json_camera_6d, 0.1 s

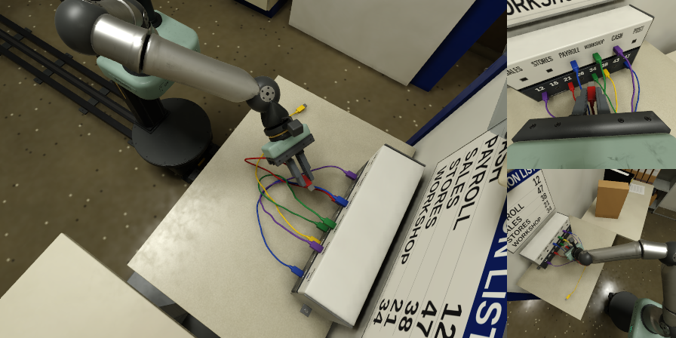R 124 23 688, 47 83 31, -80 55 -25, 15. Base. Camera 1569, 3 -39 -92
{"arm": {"position": [0.124, 0.023, 0.688], "rotation": [0.379, 0.128, -0.916, -0.798, 0.547, -0.254], "gripper": 0.015}, "base": [0.000, 0.000, 0.000]}

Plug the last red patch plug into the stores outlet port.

{"arm": {"position": [0.161, 0.004, 0.688], "rotation": [0.447, 0.074, -0.891, -0.696, 0.655, -0.295], "gripper": 0.000}, "base": [0.000, 0.000, 0.000]}
